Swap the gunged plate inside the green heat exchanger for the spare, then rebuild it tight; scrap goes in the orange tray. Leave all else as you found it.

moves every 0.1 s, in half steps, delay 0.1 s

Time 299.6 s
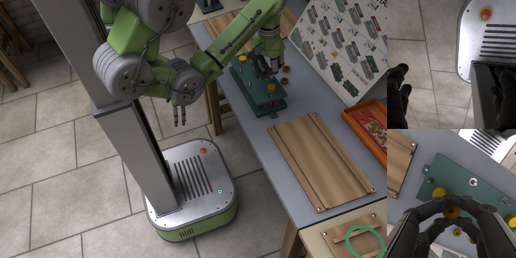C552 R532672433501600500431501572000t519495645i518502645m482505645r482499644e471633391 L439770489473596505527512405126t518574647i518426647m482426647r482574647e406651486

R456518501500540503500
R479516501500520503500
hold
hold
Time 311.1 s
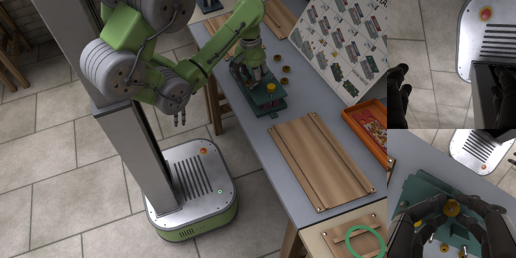C552 R521679433500600500419500558013t519486647i518514647m482514647r482485647e463632385 L439770489473596505527512405126t518574647i518426647m482426647r482574647e406651486

R500500500500380500500e500498500
R500502500498382499500e500504500
R500500500500382500500e502506501
R500498500500380500500e500502500 Le504496498
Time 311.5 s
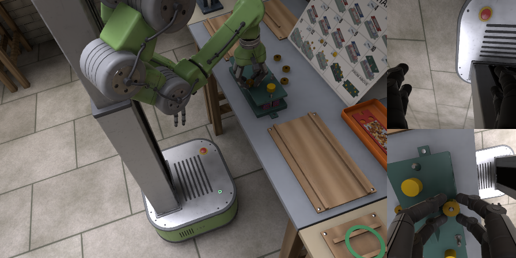C552 R521679433500600500403500477013t519486647i518514647m482514647r482485647e463632385 L439770489473596505527512405126t518574647i518426647m482426647r482574647e406651486

R498500499500380500500r500499500e500504500
R500500500500382500500e500502500
R500502500499382502500
R500500500500382500500e500496500
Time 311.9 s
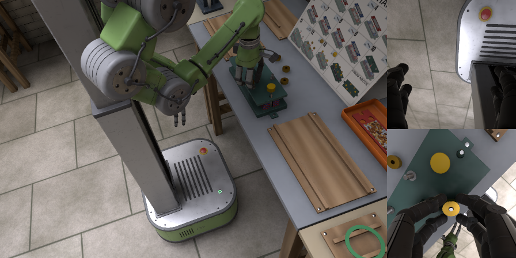C552 R521679433500600500454500411013t519486647i518514647m482514647r482485647e463632385 L439770489473596505527512405126t518574647i518426647m482426647r482574647e407651486

R498502499500380500500e500506500 Le501500498
R501506498500382500500t500504500i500497500m500497500r500504500
R502506501500382500500t500506500i500495500m500495500r500506500e500500500
R500510500500388500500t500506500i500494500m500495500r500506500
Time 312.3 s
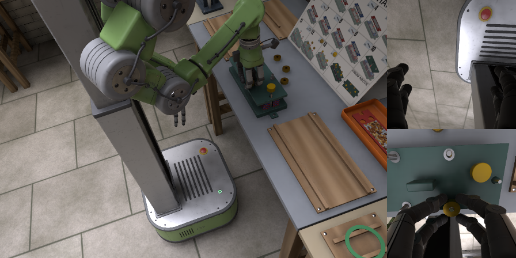C552 R521680433500600500547500412007t519489647i518512647m482512647r482488647e463632385 L439770489473596505527512405126t518574647i518426647m482426647r482574647e406651486

R500504500500428500500t500506500i500494500m500494500r500506500
R501500498500480500500t500505500i500494500m500494500r500506500
R498500499500544500500t500502499i500498499m500498499r500503499
R500500500500592500500t500514493i500480490m500481490r500520490
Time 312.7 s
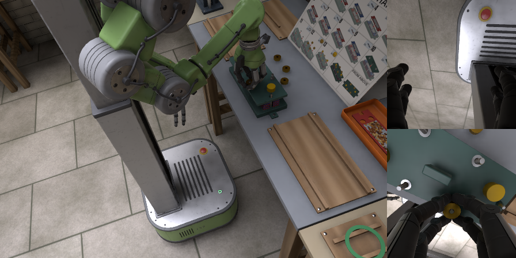C552 R521680433500600500563500422000t519493648i518508647m482508647r482493648e463632384 L439770489473596505527512405126t518574647i518426647m482426647r482574647e406651486

R500502500500614500500t500524486i500468480m500468480r500532480
R500500497500620500500t499533477i500457465m500457466r500542465
R500498500501620498500t499534475i500454461m500457463r500542463
R500498500501620498500t498534474i500456460m500456461r500543461
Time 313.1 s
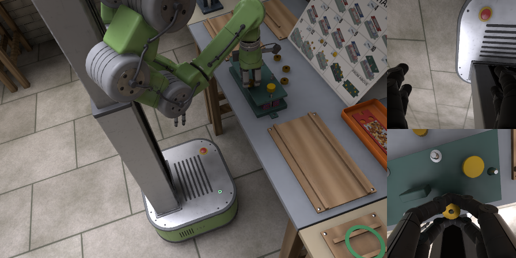C552 R521681433500600500484500401000t520497646i518504645m482504645r482498645e464637385 L439770489473596505527512405126t518574647i518426647m482426647r482574647e406651486

R500498500500618500500
R500498500500618500500m500455460
R500498500500618500500e505510504
R498498499500620500500r500542462e502500501
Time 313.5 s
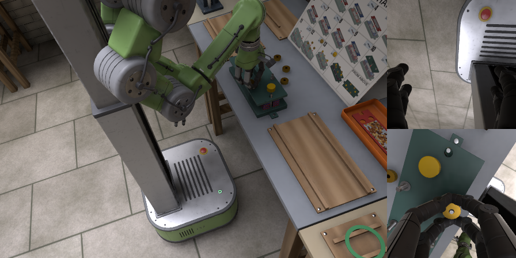C552 R521681433500600500421500439000t520497646i518504645m482505646r482499644e465640386 L439770489473596505527512405126t518574647i518426647m482426647r482574647e406651486

R498498499500618500500e500496500
R498500499500618500500e500498500
R498500499500620500500
R498498499500620500500e502502501
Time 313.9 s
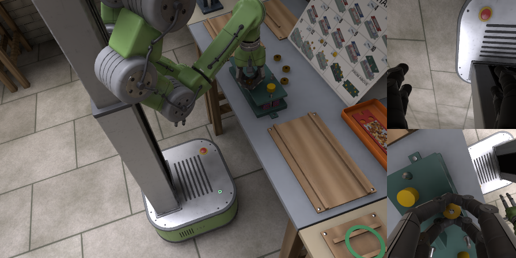C552 R521681433500600500402500520000t520496646i518505645m482505646r482499644e465641386 L439770489473596505527512405126t518574647i518426647m482426647r482574647e406651486

R498498499500618500500e500498500
R498498499500618500500t498532475i500457463m500455461r500541464e498496499
R498498499500618500500t498534474i500456461m500454459r500542462e500498500
R498500499500620500500m500454458e500500500
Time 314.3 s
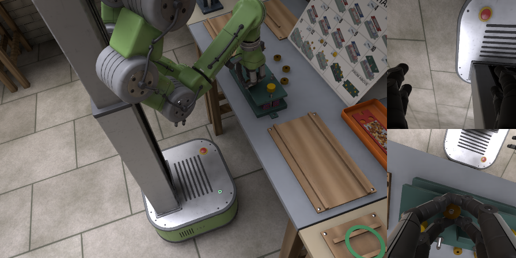C552 R521681433500600500451500587000t520497646i518504645m482506647r482499644e465641386 L439770489473596505527512405126t518574647i518426647m482426647r482574647e407650486

R498500499500620500500t498532476i500457464m500456462r500540465e500500500
R498498499501620498500i500458465r500539466e498500499
R498498499501618498500e498500499
R500500500500618500500t498535473i500455460m500454458r500541462e500500500
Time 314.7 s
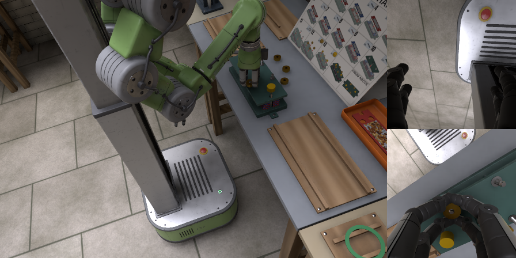C552 R521681433500600500544500590000t520496646i518504645m482506647r482500644e465641386 L439770489473596505527512405126t518574647i518426647m482426647r482574647e407650486

R500500500500620500500e500498500
R500498500500620500500m500453457
R500498500501618498500m500454458
R500498500501610498500t498535473i500456461m500454459r500540463
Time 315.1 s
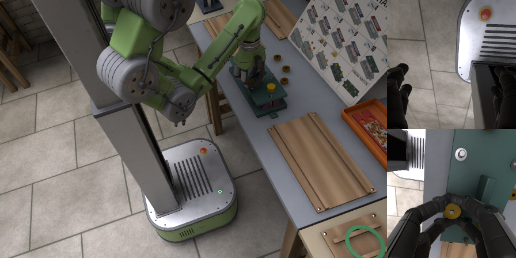C552 R521681433500600500597500525000t520496646i518504645m482506647r482500644e465643386 L439770489473596505527512405126t518574647i518426647m482426647r482574647e407650486

R500498500500572500500t498526482i500465474m500463472r500531476
R500498500500528500500t499506494i500488493m500486491r500507494
Rt499492500i500508501m500505499r500488502
Rt499490501i500512502m500508500r500486503
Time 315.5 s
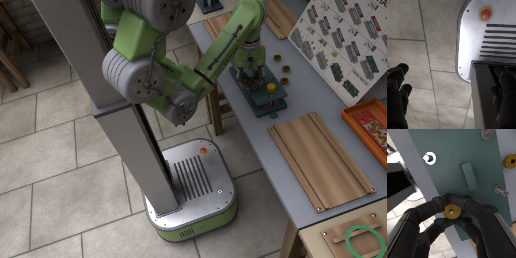C552 R521681433500600500600500494000t520494645i518503644m482505645r482498643e466645387 L439770489473596505527512405126t518574647i518426647m482426647r482574647e407650486

Ri500513503m500509502r500486504
Rt499495501i500510502m500507501r500489503
Ri500503500m500503500r500495501
Rm500501500r500499500
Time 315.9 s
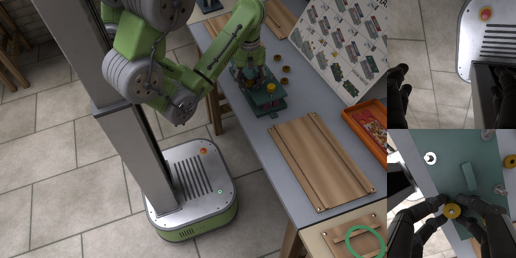C552 R521680433500600500600500494014t518486647i518516647m482514647r482484647e466645387 L439770489473596505527512405126t518574647i518426647m482426647r482574647e407650486

Ri500499500r500502500
Ri500499500r500502499
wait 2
R498494499500454500500
R498488499500406500500e492462494 Le500502500
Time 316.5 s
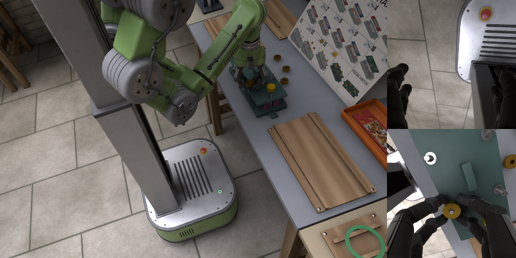C552 R521680433500600500600500497014t518485647i518515647m482515647r482486646e466645387 L439770489473596505527512405126t518574647i518426647m482426647r482574647e407650486

R500490500499384502500e491454493 Le500502500
R499496502500380500500
R499500502500380500500t500501500
R500500500500382500500
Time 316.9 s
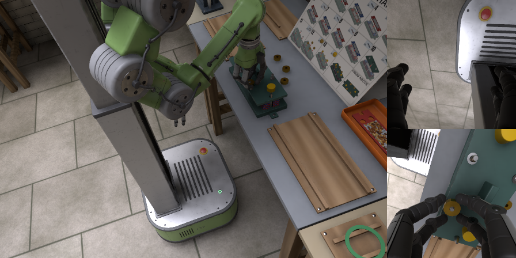C552 R521679433500600500569500572013t518485647i518514646m482515647r482486646e464637386 L439770489473596505527512405126t518574647i518426647m482426647r482574647e407650486

R502500501500382500500
R500500500499380502500
R498500499499382502500
R500500500500382500500e498492499
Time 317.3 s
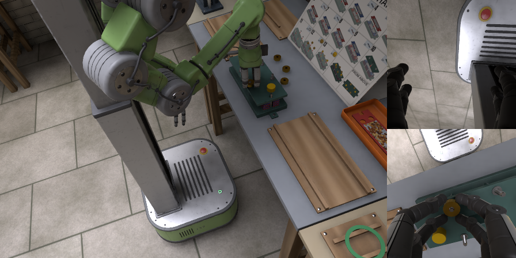C552 R521679433500600500491500600012t518486647i518514646m482514646r482486646e464633385 L439770489473596505527512405126t518574647i518426647m482426647r482574647e407650486

R500500500500382500500e498500499
R500500500500382500500
R500500500500382500500e500498500
R501500498500380500500e502504501
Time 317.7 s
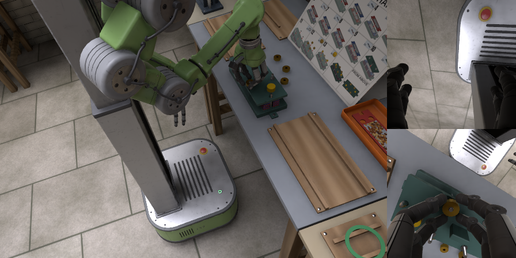C552 R521679433500600500419500558012t518486647i518514646m482514647r482486646e463631385 L439770489473596505527512405126t518574647i518426647m482426647r482574647e406651486

R500498500500380500500e502504501 Le501498498
R500498500500380500500e502500501
R500500500500382500500e500502500
R500502500500382500500
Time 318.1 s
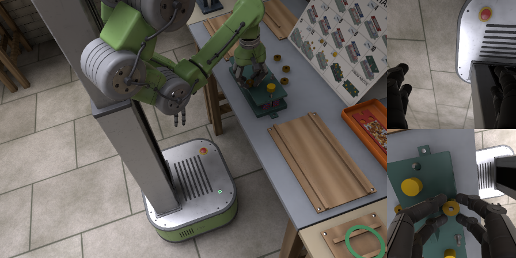C552 R521679433500600500406500466012t518486647i518514646m482514647r482487646e463632385 L439770489473596505527512405126t518574647i518426647m482426647r482574647e407651486

R500500500500382500500r500499501e500496500
R500500500498382499500e502500501
R500500500498380499500e502502501
R500500500500380500500e502500501
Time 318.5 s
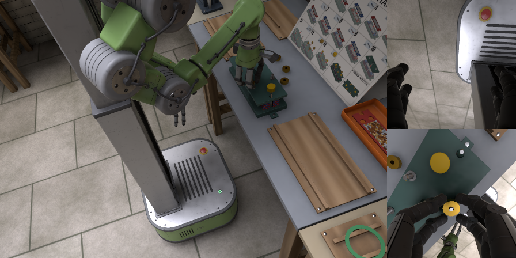C552 R521679433500600500454500411012t518486647i518514646m482514647r482486647e463632385 L439770489473596505527512405126t518574647i518426647m482426647r482574647e406651486

R501502498499382502500e500502500
R501506498500382500500t500503500i500498500m500497500r500503500e500500500
R500508500500382500500t500505500i500495500m500495500r500506500e498504499
R500508500500388500500t500505500m500495500e498502499 Le504498498
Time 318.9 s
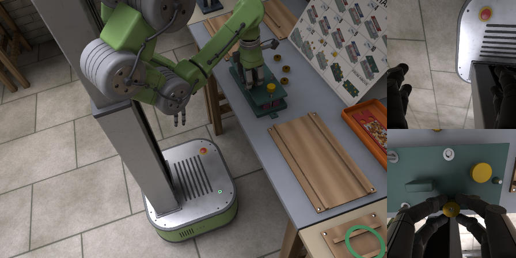C552 R521680433500600500537500407010t518488647i518513647m482513647r482487647e463632385 L439770489473596505527512405126t518574647i518426647m482426647r482574647e406651486

R500504500500428500500t500505500i500495500m500495500r500506500
R500500500500480500500t500505500i500501500m500495500r500506500
R498500499500544500500t500504500m500495500
R498500499500592500500t500514493i500479490m500480490r500521489
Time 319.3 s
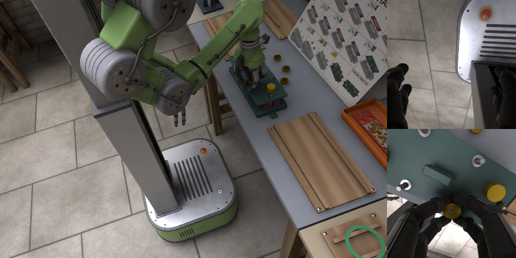C552 R521681433500600500569500427001t518493647i518510647m482508647r482493647e463632384 L439770489473596505527512405126t518574647i518426647m482426647r482574647e407651486

R501502498500614500500t500526483i500462476m500464475r500536474
R501500498500620500500t500535473i500452460m500453457r500546457
R498498499500620500500i500458463m500455460r500542461
R498500499501618498500
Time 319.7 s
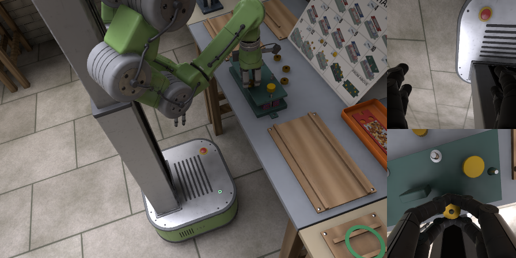C552 R521681433500600500495500400000t520497645i518503644m482505646r482499644e464636385 L439770489473596505527512405126t518574647i518426647m482426647r482574647e406651486

R500498500501620498500i500458464r500542462
R500498500500618500500
R500498500500618500500e503508502
R500498500500618500500e502502501
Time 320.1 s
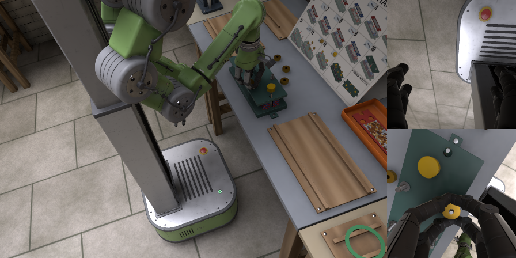C552 R521681433500600500415500448000t520496646i518503644m482505646r482499644e465641386 L439770489473596505527512405126t518574647i518426647m482426647r482574647e407650486

R498500499500618500500e500500500
R498500499500620500500e500500500
R500498500500620500500m500454459e500496500
R500498500500620500500e500496500
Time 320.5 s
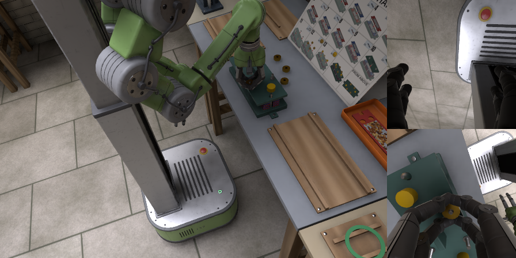C552 R521681433500600500402500520000t520496645i518502643m482505646r482500644e465641386 L439770489473596505527512405126t518574647i518426647m482426647r482574647e406651486

R500498497500618500500e500500500
R498498499500618500500e500502500
R498500499500618500500e500500500
R498500499500620500500m500454458e498498499
